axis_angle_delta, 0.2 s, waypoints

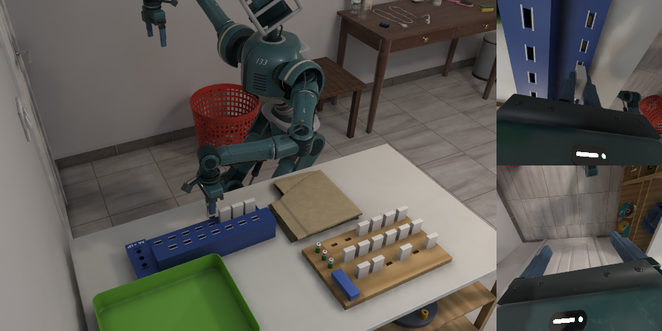R 381 -293 417, 0 0 -100, 0 100 0, 110. L 549 379 104, 0 0 -100, -14 -99 0, 15. Base. Camera 1085 1366 1141, -45 -65 -61, -82 57 0

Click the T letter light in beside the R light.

right position: 0.0 0.0 0.0
left position: -0.1 0.0 -0.9; rotation: -0.27 -0.91 -0.33 0.2; gripper: 0.0
base: 0.0 0.0 0.0
